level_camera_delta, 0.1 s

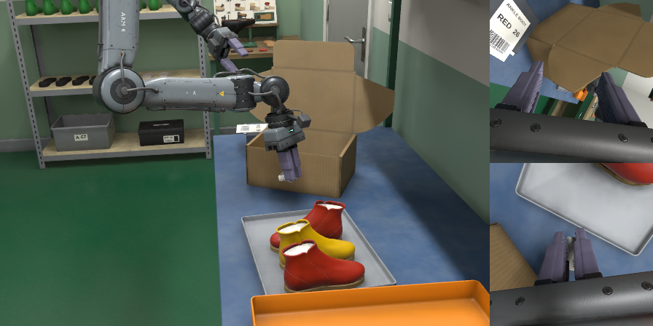R 98 537 1177, 21 96 -19, -69 0 -73, 13. L -32 372 1685, 58 53 -62, 36 -85 -39, 68. Base. Camera 653, -1 39 92, 100 4 0

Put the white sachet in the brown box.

R508490516500498500499 L500500500 B500500500
